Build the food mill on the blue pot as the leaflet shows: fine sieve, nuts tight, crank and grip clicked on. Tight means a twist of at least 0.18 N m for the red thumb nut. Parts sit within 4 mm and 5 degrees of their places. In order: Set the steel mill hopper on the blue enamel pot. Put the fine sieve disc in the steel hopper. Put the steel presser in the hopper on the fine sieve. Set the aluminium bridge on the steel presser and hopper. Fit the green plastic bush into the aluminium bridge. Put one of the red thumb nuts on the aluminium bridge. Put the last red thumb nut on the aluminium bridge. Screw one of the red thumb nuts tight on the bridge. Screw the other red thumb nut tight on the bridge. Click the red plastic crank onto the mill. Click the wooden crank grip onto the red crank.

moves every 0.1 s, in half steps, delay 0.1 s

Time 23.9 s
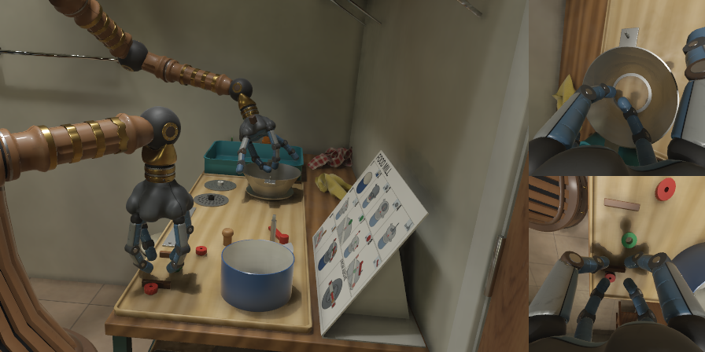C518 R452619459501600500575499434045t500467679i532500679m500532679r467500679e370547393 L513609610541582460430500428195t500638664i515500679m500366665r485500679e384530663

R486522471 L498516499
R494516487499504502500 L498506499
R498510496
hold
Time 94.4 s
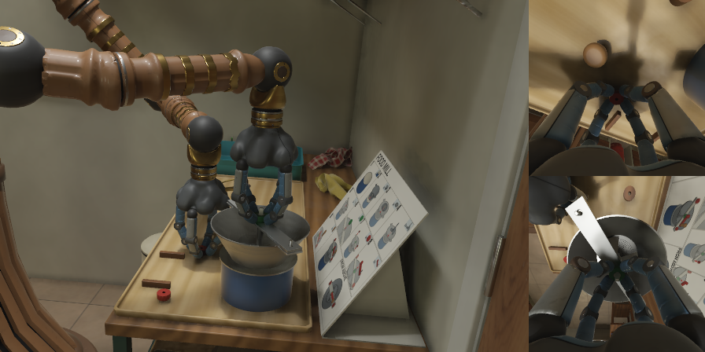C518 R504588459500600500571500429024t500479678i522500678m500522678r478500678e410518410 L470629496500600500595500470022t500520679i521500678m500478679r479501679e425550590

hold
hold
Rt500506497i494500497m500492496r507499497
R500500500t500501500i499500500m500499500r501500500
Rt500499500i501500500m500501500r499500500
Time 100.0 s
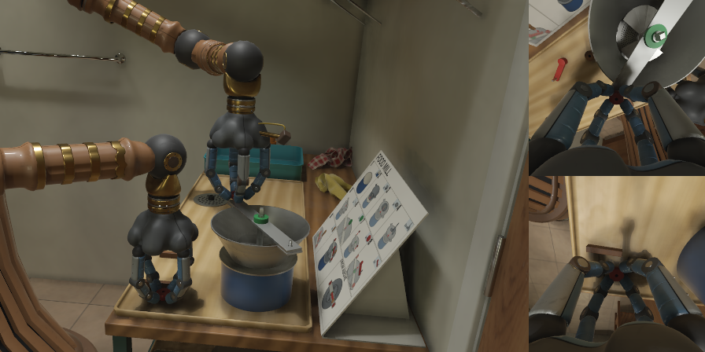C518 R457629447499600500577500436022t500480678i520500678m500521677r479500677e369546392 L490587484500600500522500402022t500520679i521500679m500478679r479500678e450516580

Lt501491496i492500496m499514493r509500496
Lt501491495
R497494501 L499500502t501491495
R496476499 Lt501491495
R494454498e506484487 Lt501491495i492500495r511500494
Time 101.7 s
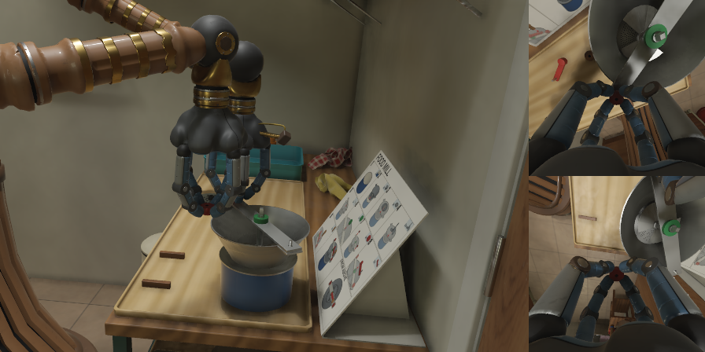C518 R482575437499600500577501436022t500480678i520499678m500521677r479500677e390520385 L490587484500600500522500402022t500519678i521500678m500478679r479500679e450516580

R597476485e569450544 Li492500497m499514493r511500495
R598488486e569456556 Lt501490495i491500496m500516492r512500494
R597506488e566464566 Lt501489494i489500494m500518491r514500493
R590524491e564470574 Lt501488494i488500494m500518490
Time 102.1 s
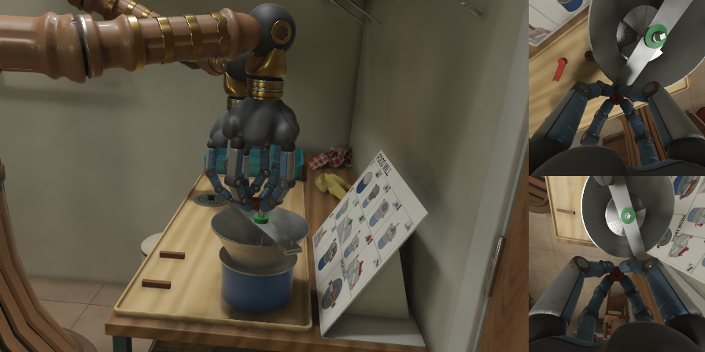C518 R503571434498600501577502436022t500480678i520499678m500521677r479500677e405509394 L490587484500600500522500402022t500519678i520500678m500478679r479500679e450516580

R568542495e550486569 Lt501488494
R543548500e533498556 Lt501488494
R519542501
R503526499
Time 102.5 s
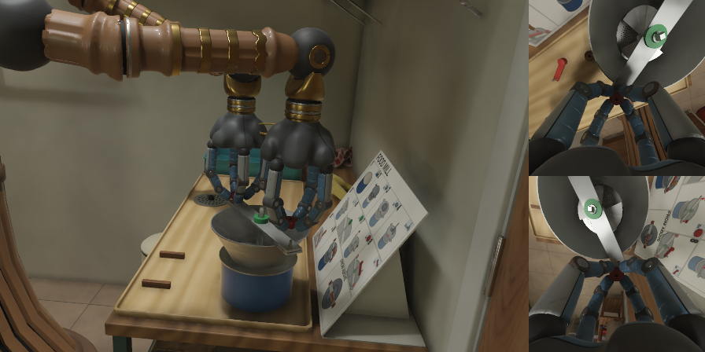C518 R517580433498600501577502436022t500480678i520499678m500521677r479500677e415505408 L490587484500600500522500402021t500519679i520500678m500478679r479500679e450516580

R497514498t500510495i484501492m500487494r514501493
hold
Lt501491495i493500496m499513493r510500495
Lt501491495
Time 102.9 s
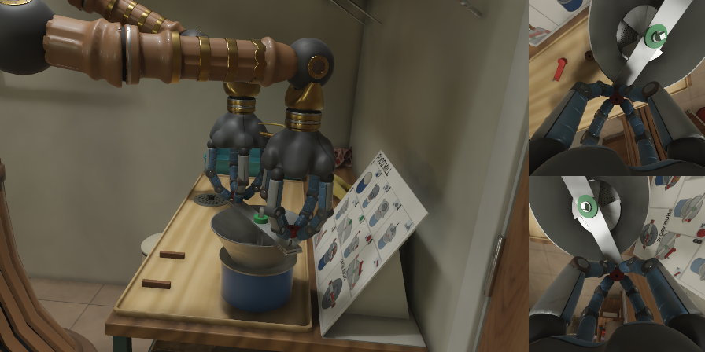C518 R518583432500600500577500436022t500480677i520500678m500522678r478500678e415506409 L490587484500600500522500402021t500519679i520500678m500478679r479500679e450516580

Lt501491495
Lt501491495
R496500502 Lt501491495i493500497
R495504504 Lt501491495
R495506504 Lt501491496
R496508502 Lt501491495i492500496m499514493
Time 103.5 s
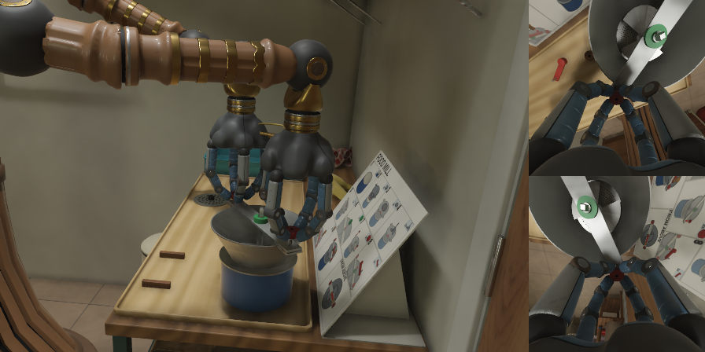C518 R517584433500600500577500436022t500480677i520500678m500522678r478500678e415507409 L490587484500600500522500402022t500519678i521500678m500478679r479500679e450516580

R498508503 Lt501491495
R498506503 Lt501491495r510499495
R497506501t500508495i484500491m501485492 Lt501491495
R497508501 Lm500514493
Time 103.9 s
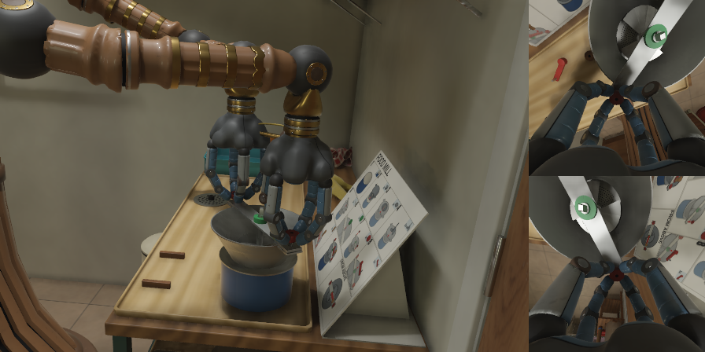C518 R517586433500600500577500436022t500480677i520500678m500522678r478500678e415508410 L490587484500600500522500402022t500520678i521500678m500478679r479500679e450516580

R496506502 Lt501491496i493500497
R496502502 Lt501491496
R497500501 Lt501491496r510500495
Lt501490494i491500495m499515492r511500494
Lt501491495i493500496m499513493r510500495
Lt501491495
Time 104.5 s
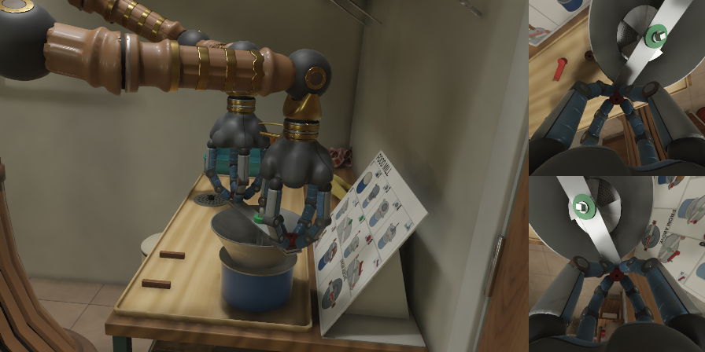C518 R517587433500600500577500436022t500480677i520500678m500521678r478500678e415508410 L490587484500600500522500402022t500520678i521500678m500478679r479500678e450516580

Lt501491495i493500497
Rt500508496m500487493 Lt501491496r509500496
Lt501492496i494500498m499513494
R496500502500516500500i485501492m500488494r513500494 L497498501500514500500t501492496
R496500502500542500500 L497498501500540500500t501491496i493499497
R496498502500562500500 L497500501500566500500e506486494
R496498502500578500500i486501492 L496500502500584500500
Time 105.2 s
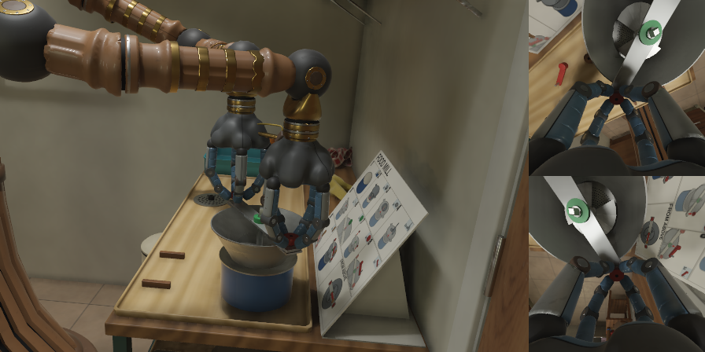C518 R517587433500600500566500425022t500480677i520500678m500521678r478500678e415509411 L490587484500600500508500400022t500520679i521499678m499478679r479501679e450515580

R496498502500586500500r512500494e508502517 L498498503500594500500t501490495i492501496m501515492r512498494
R496498502498586499500 L499498502500596500500t501489494i490502495m501517491r513498493
R496498502498586499500 L499498502500596500500t501489494e508480496
R496498502500586500500 L499498502500596500500t501489494
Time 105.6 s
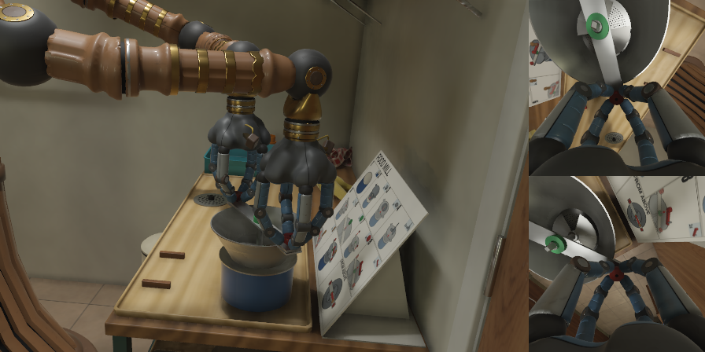C518 R517587433500600500511500401022t500480677i520500678m500521678r478500678e415511412 L490587484500600500443500418022t500519679i520499678m499478679r479500679e452510581

R498498503500586500500e507504519 L499498502499596502500t501490494
R498496503500586500500 L499498502499596502500
R496496502500586500500t500507497m499488494r512499494 L497498501500596500500
R498496503498586499500e505504518 L498498499498596499500
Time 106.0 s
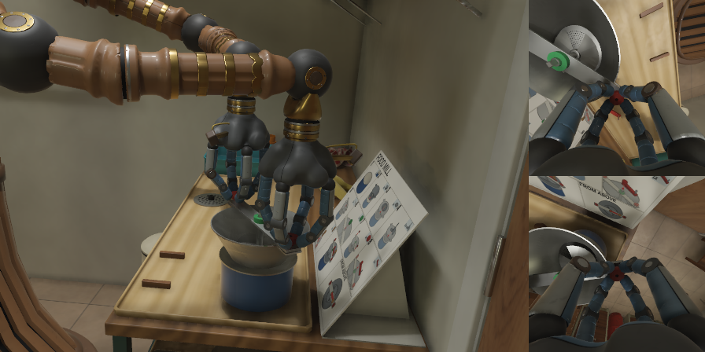C518 R517587433499600500447500415022t500480677i520500678m500522678r478501678e414513413 L490587484500600500403500477021t500519678i520500678m499478679r479500679e454505582

R497496505498580499500 L498498499500596500500
R497496505500548500500 L498498499500596500500e504488491
R497496505500516500500 L498498499499596502500
R497496505 L498496499499598502500t501489494i491500496m502515492r513498494
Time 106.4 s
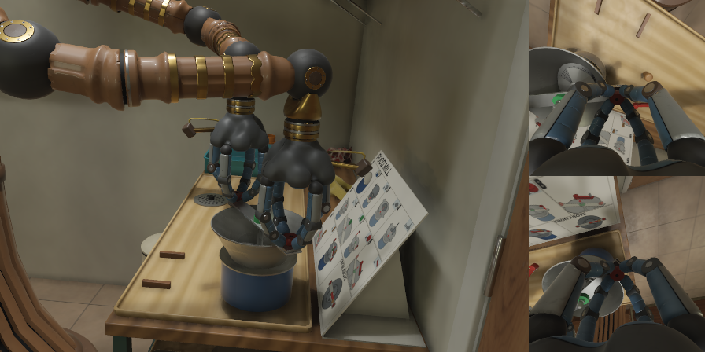C518 R518587433499600500411499455022t500480678i520500678m500522678r479501678e414515415 L490587484500600501412500548021t500520679i520500678m499479679r478501679e456500581

L498496499500594500500e512450486
L498498499498562499500e513448484
L498498499498524499500
L497496498
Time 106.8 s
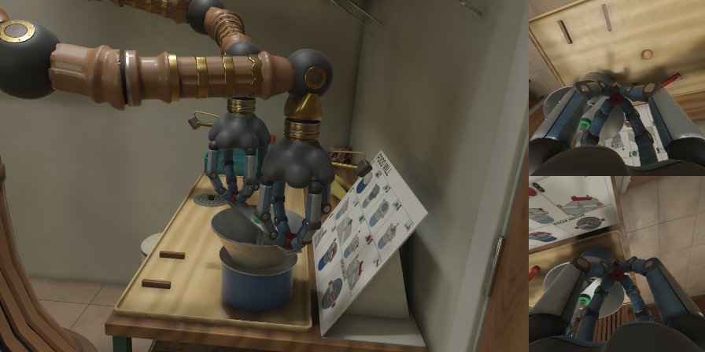C518 R518587433499600500410499456022t500480678i520500678m500522678r479500678e414515415 L490587484500600500458500591021t500520679i521500678m500479678r479501679e458491581

L497498498500500500500
Rt500506497i487501493m499490495r509499496 Lt501490495i492500496m501513493r510498495
Rt500503499i494501497m499496498r504500498 Lt500496498i497500498m500505497r504499498
Rt500499500i501500500m500501500r499500500 Lt500501500i501500500m500499500r499500500
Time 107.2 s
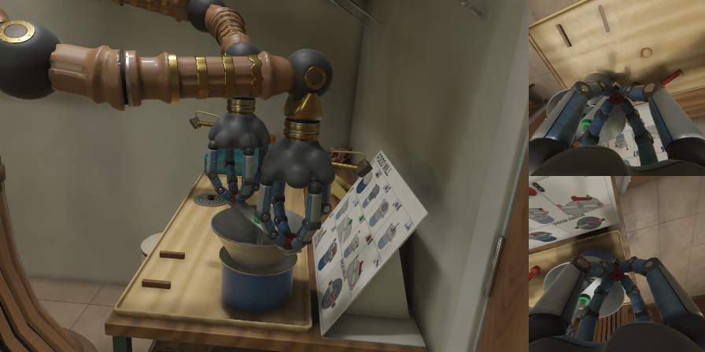C518 R518587433500600500410499456023t500479678i521500678m500522678r479501678e414516415 L490587484500600500461500592023t500521679i521500678m500478679r478501679e458491580

Rt500499500i501500500m500501500r499500500 Lt500501500i501500500m500499500r499500500
Rt500498500i501500500m500502500r498500500 Lt500502500i502500500m500498500r499500500
Rt500498500i501500500m500502500r498500500 L498498499i502500500m500498500r498500500
Rt500496500i503500499m500504500r496500500 Lt500504499i505500500m500496500r496499499
Ri503500499m500503500r497500500 Lt500506499i505500500m500496500r495499499
Rm500501500 Lr496499500
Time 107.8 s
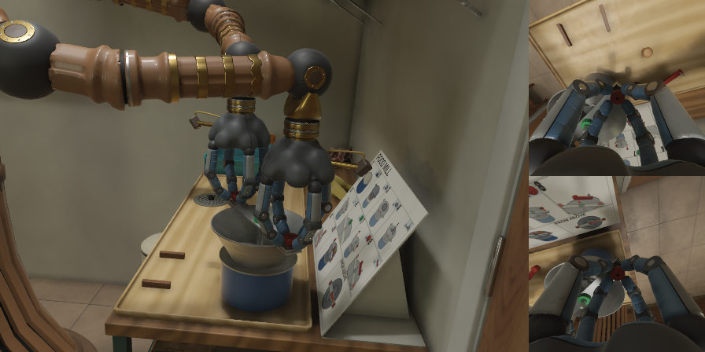C518 R517587433499600500411499455031t500476678i525500678m501526678r475501678e414516415 L490587484500600500460500592030t500525679i525501678m500475679r475501678e458491580

Rt500498500i502500500m499500500 Lm500498500
R497498501500498500500m499501500r499500500 Lt500500501
R497498501500478500500i502500501r498500501
R497498501500452500500t500499501
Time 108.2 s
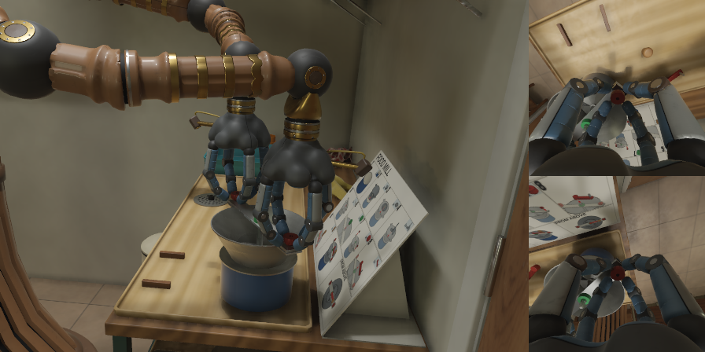C518 R518587433499600500412499453034t500473678i527500678m500527678r474501678e414515415 L490587484500600500460500592037t500529679i528501678m500472679r472500679e458491580

R496496499500428500500e507482500
R496496499500410500500
R497496501501404498500
R496498502503404499500e511482502
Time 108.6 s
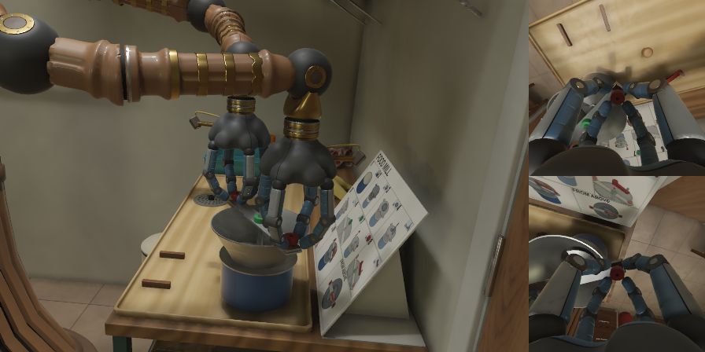C518 R517587433500600499453499412036t500472679i528500679m500528678r472501679e414513413 L490587484500600500460500592036t500528679i528501678m500472679r472500679e458491580

R497498501500404500500 L497498501500484500500
R498496499500404500500 L497498501500458500500
R496498502500404500500e512482508 L497498501500436500500e498526496
R496498502500406500500 L499498502500420500500
